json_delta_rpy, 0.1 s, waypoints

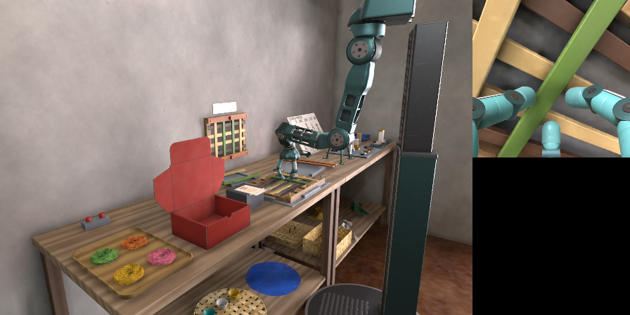R 391 -119 46, 3 10 -99, 26 96 10, 33, tips 0 -26 152, 21 12 152, -21 12 152. Base. Camera 32 1280 492, 40 -89 -23, -91 -41 -3

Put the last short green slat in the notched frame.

{"arm": {"position": {"x": 13.6, "y": 1.5, "z": 26.9}, "rotation": {"roll": 0.0, "pitch": 0.2, "yaw": 0.0}, "grip": 0.23, "thumb": {"thumb_x": 0.0, "thumb_y": 0.4, "thumb_z": 0.4}, "index": {"index_x": 0.2, "index_y": 0.4, "index_z": 0.2}, "middle": {"middle_x": -0.1, "middle_y": 0.0, "middle_z": -0.2}}}
